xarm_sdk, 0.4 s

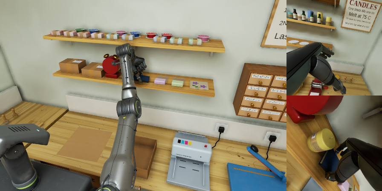R 848 -141 483, 8 -43 -90, 98 17 0, 46, tips 21 12 148, 20 98 149, 7 54 75, -12 51 67, -26 50 60. L 419 644 567, 63 42 -65, 34 -91 -25, 114, tips 18 13 147, 25 -124 148, 5 -124 149, -15 -125 145, -33 -123 122. Camera -191 -450 962, 84 24 -50, 27 -96 0
right.set_servo_cartesian([847.5, -141.1, 482.5, 179.8, 26.1, 99.9])
right.set_gripper_position(340)
right.move_thumb(21.0, 12.4, 148.2)
right.move_index(19.9, 98.0, 149.2)
right.move_middle(7.5, 53.8, 74.7)
right.move_ring(-12.0, 50.8, 66.8)
right.move_little(-26.2, 50.0, 60.5)
left.set_servo_cartesian([419.4, 643.8, 567.0, -159.3, -45.9, 5.6])
left.set_gripper_position(850)
left.move_thumb(17.9, 12.6, 147.0)
left.move_index(25.1, -124.1, 148.4)
left.move_middle(4.7, -124.5, 149.1)
left.move_ring(-14.9, -125.3, 144.7)
left.move_little(-33.4, -123.0, 122.4)

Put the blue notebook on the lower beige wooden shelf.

right.set_servo_cartesian([847.2, -140.8, 470.5, 179.8, 26.1, 99.9])
right.set_gripper_position(225)
right.move_thumb(22.0, 55.3, 138.2)
right.move_index(22.9, 54.2, 138.0)
right.move_middle(7.5, 53.4, 74.9)
right.move_ring(-12.4, 50.4, 66.2)
right.move_little(-25.4, 49.2, 61.3)
left.set_servo_cartesian([419.3, 643.9, 566.9, -159.2, -46.0, 5.6])
